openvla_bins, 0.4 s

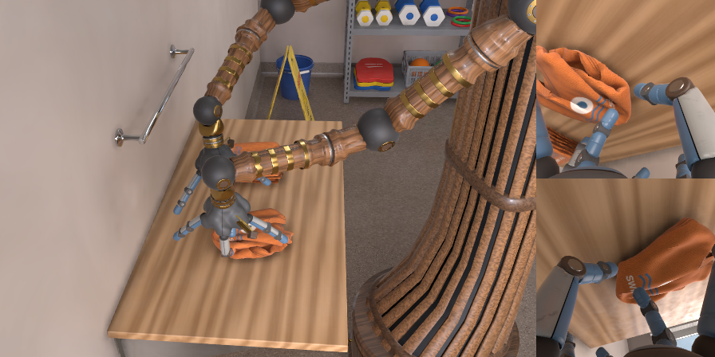R -130 68 1639, 14 92 38, 43 29 -85, 40, tips 0 -29 179, 146 0 157, 0 30 179, -146 0 157. L -102 172 1490, 5 66 75, -7 76 -65, 39, tips 0 30 179, 146 0 157, 0 -29 178, -146 0 158. Base. Camera 1080, -3 -82 -57

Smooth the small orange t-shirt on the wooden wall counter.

128 135 130 128 128 128 52 128 128 128 128 128 128 128 128 128 128 128 128 125 131 135 128 128 128 52 128 128 128 128 128 128 128 128 128 128 128 128 128 128 128
